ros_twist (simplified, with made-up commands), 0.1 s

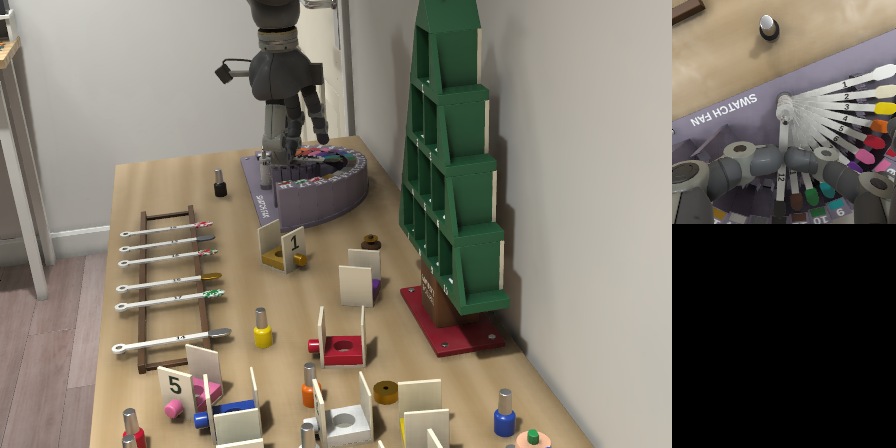R 792 47 60, 0 0 -100, 84 55 0, 1, tips 0 -14 158, 30 106 171, 0 10 160, -30 107 170. Camera -6 -944 513, 61 68 -41, 72 -69 -6

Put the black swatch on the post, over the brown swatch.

twist: {linear: {x: 0.001, y: 0.000, z: -0.016}, angular: {x: 0.00, y: 0.00, z: 0.00}}
gripper: {position: 0.000}
thumb: {thumb_x: 0.000, thumb_y: 0.000, thumb_z: 0.000}
index: {index_x: 0.000, index_y: 0.000, index_z: 0.000}
middle: {middle_x: 0.000, middle_y: 0.000, middle_z: 0.000}
ring: {ring_x: 0.000, ring_y: 0.000, ring_z: 0.000}
